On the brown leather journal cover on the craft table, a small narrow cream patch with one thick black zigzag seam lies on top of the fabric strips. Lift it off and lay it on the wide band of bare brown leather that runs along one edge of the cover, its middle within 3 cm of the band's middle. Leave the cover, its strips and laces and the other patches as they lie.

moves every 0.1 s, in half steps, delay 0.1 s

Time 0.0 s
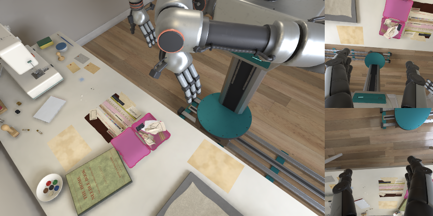C557 R465643449500600500574500433126t500425645i523574647m500574647r477574647e474596531 L502612344500600500426500567126t500576645i523426647m500426647r477426647e582570327

hold
B500500504
B500500514
B500500528
B500500542
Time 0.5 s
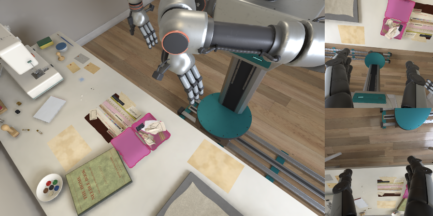C557 R464643445500600500576500435126t500425645i523574647m500574647r477574647e473596528 L505612342500600500424500565126t500576645i523426647m500426647r477426647e584570327

B500500554
B500500562
B500500568
B500500571
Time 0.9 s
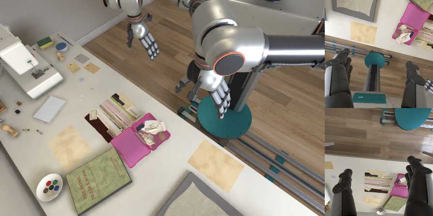C557 R466643421500600500586500449126t500425645i523574647m500574647r477574647e461596507 L523612326500600500414500551126t500576645i523426647m500426647r477426647e602570325

B500500572
B500500569
B500500563
B500500554
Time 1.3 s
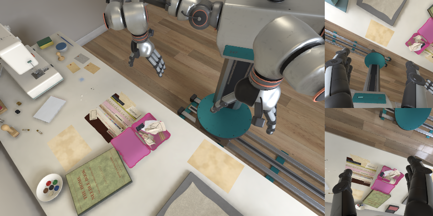C557 R473643392500600500595500469126t500425645i523574647m500574647r477574647e449596474 L550612311500600500405500532126t500576645i523426647m500426647r477426647e627570328

B500500544
B500500531
B500500517
hold
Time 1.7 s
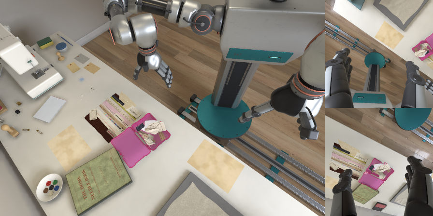C557 R480643377500600500598500480126t500425645i523574647m500574647r477574647e446596453 L566612306500600500402500520126t500576645i523426647m500426647r477426647e642570332

hold
hold
hold
hold
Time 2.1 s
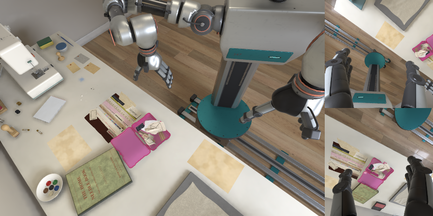C557 R480643376500600500598500481126t500425645i523574647m500574647r477574647e446596451 L566612306500600500402500520126t500576645i523426647m500426647r477426647e643570332

hold
hold
hold
Ri500504498r500504498
Ri500513494r500513494
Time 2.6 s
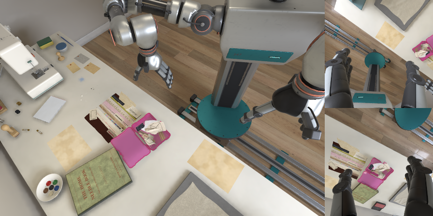C557 R480643376500600500598500481126t500425645i523574647m500574647r477574647e446596451 L566612306500600500402500520126t500576645i523426647m500426647r477426647e643570332

Ri500518490r500518490
Ri500524485r500524485
Ri500516489r500516489
Ri500511491r500511491
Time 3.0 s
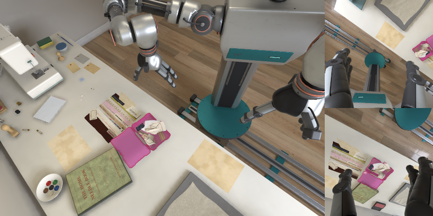C557 R480643376500600500598500481126t500425645i523596635m500574647r477596635e446596451 L566612306500600500402500520126t500576645i523426647m500426647r477426647e643570332

hold
hold
R496502498500494500500t500502500m500498500
R492506499500488500500t500508500i500501500m500492500r500501500
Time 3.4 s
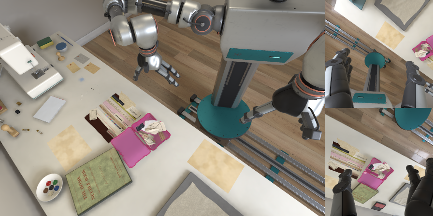C557 R480643376500600500598500481126t500424645i523602629m500574647r477602629e446596451 L566612306500600500402500520126t500576645i523426647m500426647r477426647e643570332

R484510497500476500500t500512500m500488500e498514499
R476516494500464500500t500511500m500489500e501498507
R470522494499452502500t500509499m500490499e501504509
R462526493499442502500t500507499m500489499e499514508
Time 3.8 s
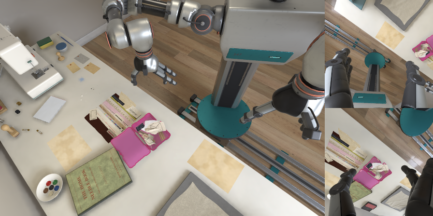C557 R476646375500600500600500503107t500436645i523603629m500561647r477603629e446598452 L566612306500600500402500520126t500576645i523426647m500426647r477426647e643570332

R452532491499432502500t500506500m500489500
R446538490499426502500t500506500m500488500
R442542489499424502500t500507500m500487500
R440544488499424502500t500508500m500488500
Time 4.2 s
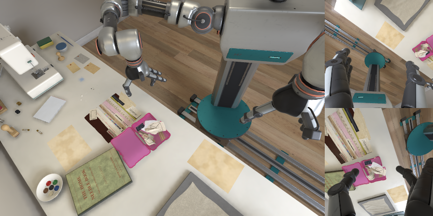C557 R465653373500600500584500554087t500443645i523603629m500547647r477603629e446601454 L566612306500600500402500520126t500576645i523426647m500426647r477426647e643570332

R438544487499424502500t500509500m500488500
R438546487499424502500t500509500m500488500
R440548488499422502500t500509500m500488500
R443550487497422501500t500509500m500488500
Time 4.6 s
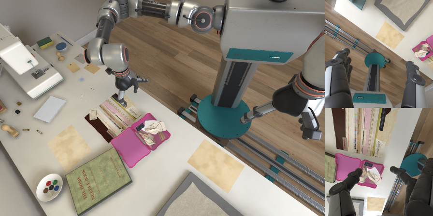C557 R451664370500600499540500591063t500452645i523603629m500533647r477603629e445603454 L566612306500600500402500520126t500576645i523426647m500426647r477426647e643570332

R443552487497424501500t500509500m500489500
R444552488499424502500t500510500m500495500
R450552490499426502500t500511500m500496500
R456552490497428501500t500512500
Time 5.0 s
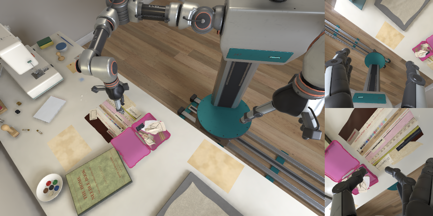C557 R439675368501600499483501598043t500462645i523603629m500522647r477603629e444608451 L566612306500600500402500520126t500576645i523426647m500426647r477426647e643570332

R466550492497436501500t500512500
R474546494499444502500t500506500
R482542497499456502500t500506498i500499501m500490497r500499501
R488536497497466501500t500503499i500499500m500499500r500499500
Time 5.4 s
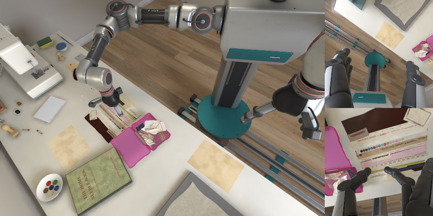C557 R432686366502600499440502580030t500473645i523603629m500520647r477603629e443614448 L566612306500600500402500520126t500576645i523426647m500426647r477426647e643570332

R493528497497478501500t500504499m500497499
R496524500500486500500t500509498i500498501m500491497r500498502
R500516500t500503501i500503497m500503501r500503497
R501510498t500503500i500504497m500498500r500503497
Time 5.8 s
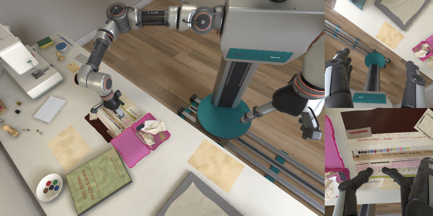C557 R430692366502600499428502570016t500479644i523597634m500512644r477598633e443617447 L566612306500600500402500520126t500576645i523426647m500426647r477426647e643570332

R500504500t500499501m500508502r500504496
hold
Ri500502498r500504496
hold
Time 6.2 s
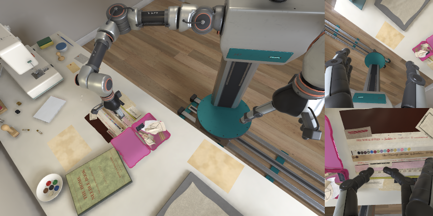C557 R430693366502600498428502570022t500479645i523601630m500519646r477599633e443617447 L566612306500600500402500520126t500576645i523426647m500426647r477426647e643570332

Ri500501499
R498504499
R496506498r500504496
R494508498
R494508500
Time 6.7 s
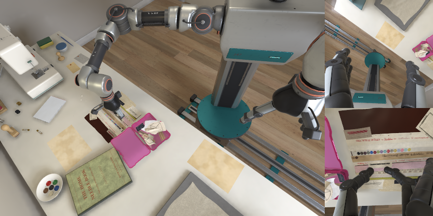C557 R430693366502600498428502570024t500479645i523602629m500520646r477598633e443618447 L566612306500600500402500520126t500576645i523426647m500426647r477426647e643570332

R494508500
R496508498r500504496
R498508499
R498508499
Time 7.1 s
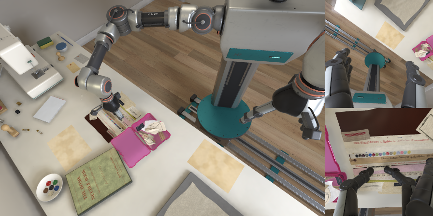C557 R429695366502600498428502570024t500479645i523602629m500520646r477598633e443619446 L566612306500600500402500520126t500576645i523426647m500426647r477426647e643570332

R498508499r500506494
R500506500
R500504500
R500504500r500504496
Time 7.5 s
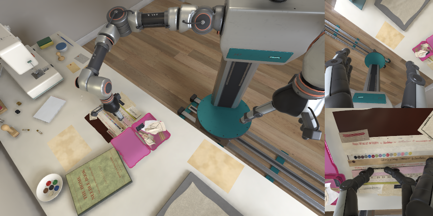C557 R429697366502600499428502570024t500479645i523602629m500520646r477599633e443620446 L566612306500600500402500520126t500576645i523426647m500426647r477426647e643570332

R500504500
R500504500
R500506500
R500508500
R500500500m500500501r500504496
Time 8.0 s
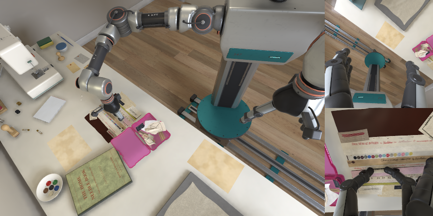C557 R429697366502600498428502570024t500479645i523602629m500520646r477598633e443620446 L566612306500600500402500520126t500576645i523426647m500426647r477426647e643570332

hold
hold
R500502500m500501501
Rr500504496
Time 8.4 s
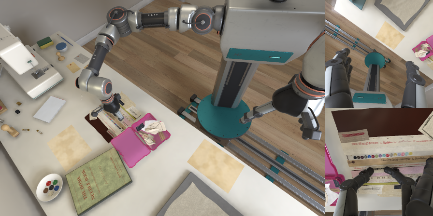C557 R429697366502600499428502570023t500479645i523602629m500520646r477598633e443620446 L566612306500600500402500520126t500576645i523426647m500426647r477426647e643570332

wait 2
R500504500
Rt500501500m500499500
R500506500m500498500
Rt500504499i500497502m500493498r500503497
Rt500505499i500494505m500492498r500499501
Ri500494505m500493498r500497502
Rt500504499i500494505m500495499r500496503
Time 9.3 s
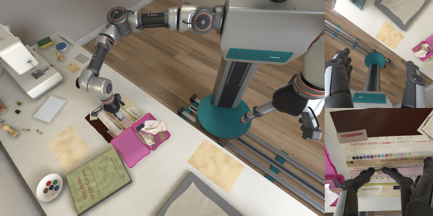C557 R429698366502600498428502570015t500481644i523599632m500514645r477596635e443620446 L566612306500600500402500520126t500576645i523426647m500426647r477426647e643570332

Rt500504499i500494505m500496499
Ri500493505r500494504
Ri500494504r500495503
Ri500497502m500499500
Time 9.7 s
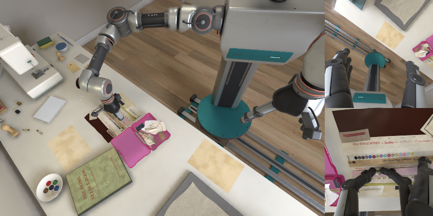C557 R429698365502600498428503570008t500484643i523591638m500510644r477591638e443620446 L566612306500600500402500520126t500576645i523426647m500426647r477426647e643570332

R499500502t500503500i500497502m500498500r500497502
R499498502i500497502r500496502
R500496500m500497500r500496502
Rt500503499
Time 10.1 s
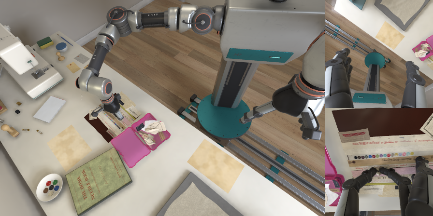C557 R429698366502600498428502570005t500486643i523588641m500509644r477586641e443620446 L566612306500600500402500520126t500576645i523426647m500426647r477426647e643570332

R500496500m500497499r500497501
R500496500t500503499m500497499
R500496500t500502500r500498501
hold
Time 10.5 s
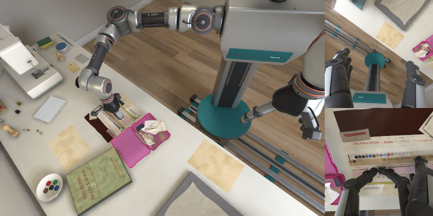C557 R429697366502600498428502570001t500488643i523587641m500507644r477582643e443620446 L566612306500600500402500520126t500576645i523426647m500426647r477426647e643570332

R500494500t500502500
R501488498
R499482497m500497500
R498478499t500502500
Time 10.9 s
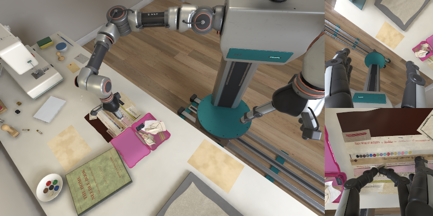C557 R429695366502600498428502570000t500489643i523587641m500507644r477582643e443619446 L566612306500600500402500520126t500576645i523426647m500426647r477426647e643570332

R494478498m500497499
R491480496t500503499m500496498
R489484495t500504499
R490490494m500496499
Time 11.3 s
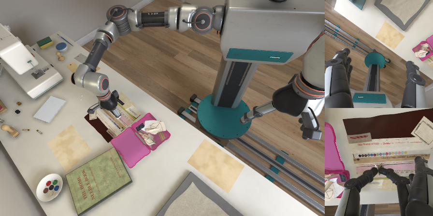C557 R427690365502600498428502570000t500489644i523587641m500506645r477582643e443619446 L566612306500600500402500520126t500576645i523426647m500426647r477426647e643570332

R493496495
hold
Rm500495498
Rt500504499
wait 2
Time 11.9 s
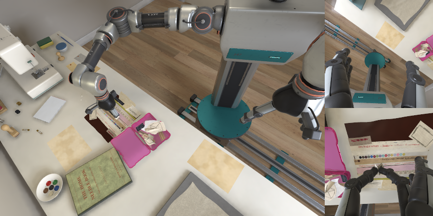C557 R426689364502600498428502570000t500489644i523587641m500507645r477582643e443620445 L566612306500600500402500520126t500576645i523426647m500426647r477426647e643570332

R494500498r500501500
R489498495t500503499m500496499r500502499
R477496488i500501499r500502499
R463496480501500503500r500502499
R453498474r500503498
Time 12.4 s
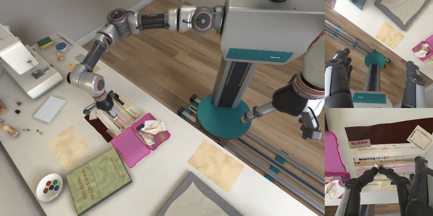C557 R423688363502600498428502570000t500489644i523587641m500507646r477584642e443622444 L566612306500600500402500520126t500576645i523426647m500426647r477426647e643570332

R447498471i500500499
R447502471501500503500r500502499
R451506473r500502499
R461516479503500503500i500501500
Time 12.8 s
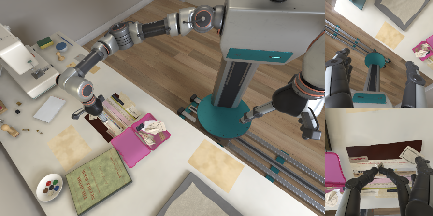C557 R412688357501600499428502570000t500489645i523587640m500507646r477586641e443632434 L566612306500600500402500520126t500576645i523426647m500426647r477426647e643570332

R474526485
R484530491i500501500
R491530496r500501499
R496526498
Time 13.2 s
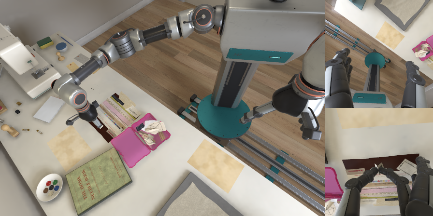C557 R406693353501600500428500570000t500489645i523588640m500507646r477587640e445637426 L566612306500600500402500520126t500576645i523426647m500426647r477426647e643570332

R500522500
R500516500
R500510500
hold
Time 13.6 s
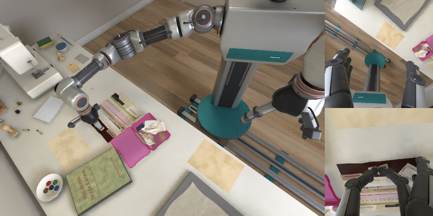C557 R405698353500600500428500570000t500489644i523588640m500507646r477588639e445638426 L566612306500600500402500520126t500576645i523426647m500426647r477426647e643570332

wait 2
Ri500501499m500497499r500501500
Rt500498500i500504497m500502500r500504498
Rt500491501i500510493m500510501r500509494
Rt500486501i500512492m500515501r500512491
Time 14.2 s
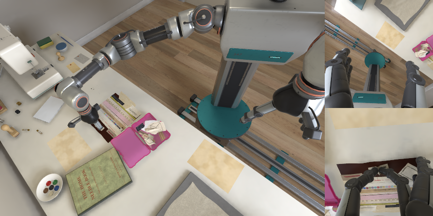C557 R405698353500600500428500570000t500490644i523589639m500507646r477590639e445638426 L566612306500600500402500520126t500576645i523426647m500426647r477426647e643570332

R500504500t500485501i500510493m500516501r500510492
Rt500485501i500506495m500515501
Rt500487501m500512501
Rt500488501m500510501
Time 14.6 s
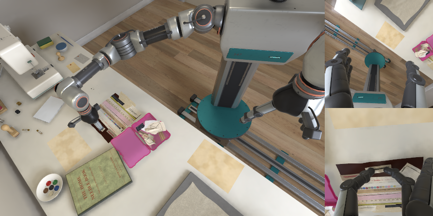C557 R405698353500600500428500570023t500480644i523602630m500520646r477601630e445638426 L566612306500600500402500520126t500576645i523426647m500426647r477426647e643570332

Ri500502498
Rt500494501m500504501
Rt500501501i500501499m500499501r500498502
R500500500m500498500r500497503
R500492500r500497503
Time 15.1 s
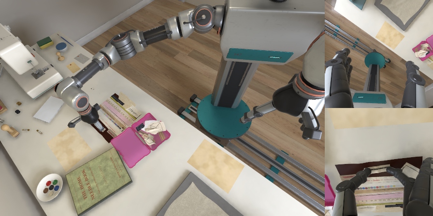C557 R405698353500600500428500570035t500473644i523600631m500525646r477602630e445638426 L566612306500600500402500520126t500576645i523426647m500426647r477426647e643570332

R500480500t500497500i500502498m500503500r500498501
R502466501t500490501i500503497m500511501r500501499
R506446507t500485500i500504496m500516501r500503497
R509428510t500487500r500504496
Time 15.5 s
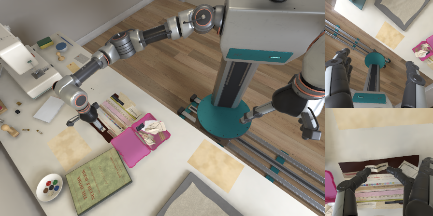C557 R405694353500600500428500570039t500471645i523599632m500528646r477598633e445637427 L566612306500600500402500520126t500576645i523426647m500426647r477426647e643570332

R515422517i500503498
R519430521r500503498
R517450520i500503497r500502498
R514470514r500504496
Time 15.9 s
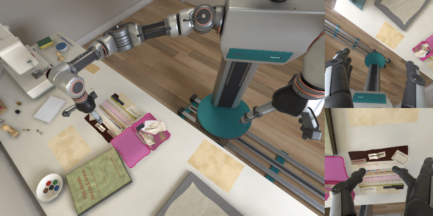C557 R408678357499600500428500570063t500459645i523601631m500540647r477598633e443630432 L566612306500600500402500520126t500576645i523426647m500426647r477426647e643570332

R506486507t500499500r500503497
R502496501
hold
hold
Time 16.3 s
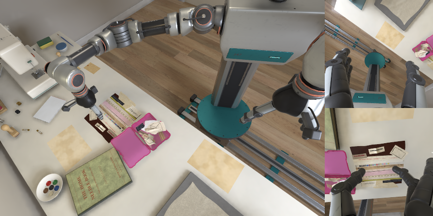C557 R410673359500600500428500570065t500458645i523602629m500540647r477602630e443628434 L566612306500600500402500520126t500576645i523426647m500426647r477426647e643570332

hold
hold
hold
hold
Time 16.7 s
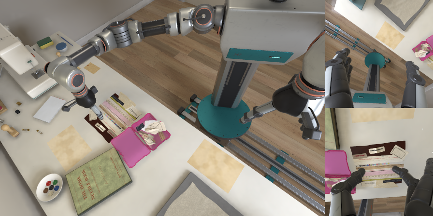C557 R410673359500600500428500570065t500458645i523603629m500540647r477602629e443628434 L566612306500600500402500520126t500576645i523426647m500426647r477426647e643570332

hold
hold
